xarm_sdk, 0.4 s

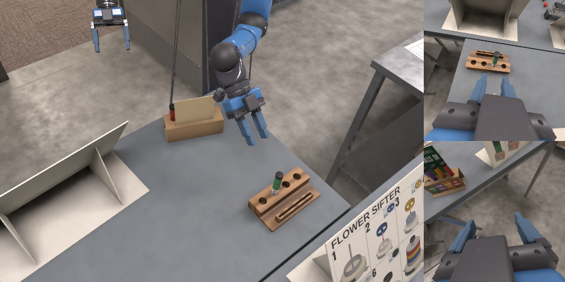R 395 -189 1042, 61 37 -70, 53 -85 0, 88. L 593 376 1071, 38 60 -71, 84 -54 0, 34. Base. Camera 1242 495 1853, -59 -22 -78, -38 92 2
right.set_servo_cartesian([395.2, -188.9, 1042.4, 179.8, -45.3, 31.9])
right.set_gripper_position(794)
left.set_servo_cartesian([593.0, 376.0, 1071.2, -179.8, -44.9, 57.3])
left.set_gripper_position(304)
base.move(0.0, 0.0, 0.0)

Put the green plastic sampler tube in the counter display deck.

right.set_servo_cartesian([395.1, -188.9, 1042.4, 179.8, -45.3, 31.9])
left.set_servo_cartesian([628.8, 427.7, 1051.2, -179.9, -44.9, 59.5])
